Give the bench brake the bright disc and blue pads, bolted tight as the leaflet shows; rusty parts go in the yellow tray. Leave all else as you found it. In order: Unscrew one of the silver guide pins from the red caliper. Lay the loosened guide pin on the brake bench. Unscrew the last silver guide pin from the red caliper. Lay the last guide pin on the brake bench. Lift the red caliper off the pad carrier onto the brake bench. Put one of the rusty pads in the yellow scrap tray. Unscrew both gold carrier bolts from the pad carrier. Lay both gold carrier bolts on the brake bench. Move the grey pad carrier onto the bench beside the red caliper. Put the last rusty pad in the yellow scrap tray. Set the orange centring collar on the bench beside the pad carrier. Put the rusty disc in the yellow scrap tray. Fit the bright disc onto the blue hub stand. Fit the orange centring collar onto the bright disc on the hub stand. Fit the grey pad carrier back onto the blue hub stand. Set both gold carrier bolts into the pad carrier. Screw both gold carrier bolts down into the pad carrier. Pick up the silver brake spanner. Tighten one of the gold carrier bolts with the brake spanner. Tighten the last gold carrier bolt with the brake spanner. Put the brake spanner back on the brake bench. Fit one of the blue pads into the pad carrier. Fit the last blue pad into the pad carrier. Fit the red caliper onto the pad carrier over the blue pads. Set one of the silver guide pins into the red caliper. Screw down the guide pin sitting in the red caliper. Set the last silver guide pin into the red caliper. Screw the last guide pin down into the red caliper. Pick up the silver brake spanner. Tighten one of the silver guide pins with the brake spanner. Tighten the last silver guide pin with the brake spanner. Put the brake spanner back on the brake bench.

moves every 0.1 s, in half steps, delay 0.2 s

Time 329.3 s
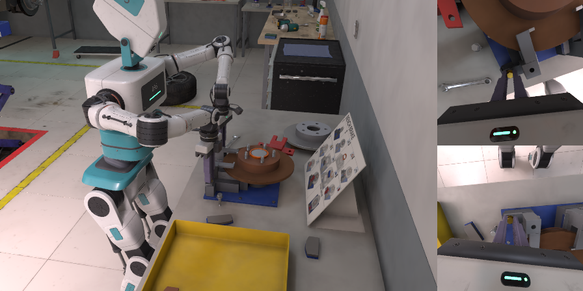C528 R490712580500600500532500595015e451630518 L501712638500600500467500406016e503618709

R500500500500398500500 L500500500500398500500
R500500500500436500500 L500500500500436500500
R500500500500476500500
hold
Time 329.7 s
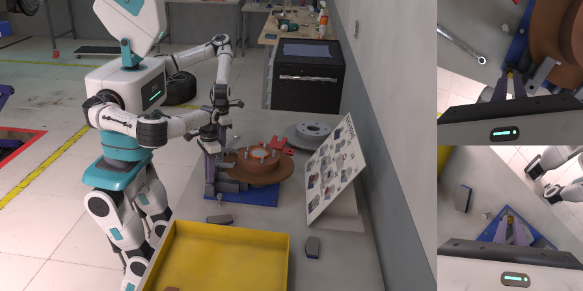C528 R490712580500600500455500589015e450630518 L501712638500600500545500411016e503616708

L500500500500500500500
R500500500500500500510 L500500500500500500510
hold
hold
hold
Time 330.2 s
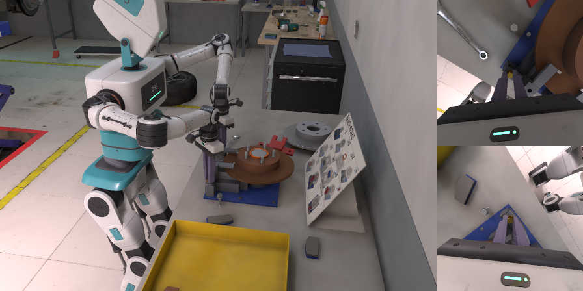C528 R490712580500600500445500584015e450631517 L501712638501600500554500416016e503616708

hold
hold
R500500500500508500500 L500500500500506500500
R500500500500550500500e501492502 L500500500500538500500
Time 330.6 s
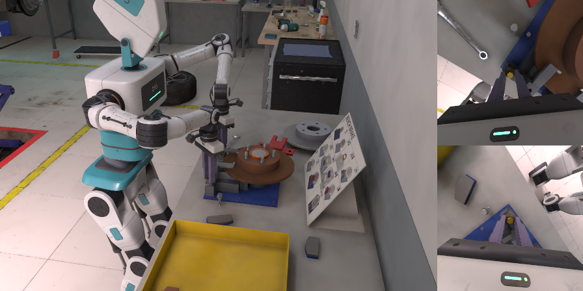C528 R490712580500600500445500584025e450631517 L501712638501600500554500416026e503616708

R500500500500592500500 L500500500500574500500
R502500499500612500500 L500500500500590500500
R500500500500616500500 L502500499500592500500
R500500500500616500500e501492502 L502500499500592500500e500504500
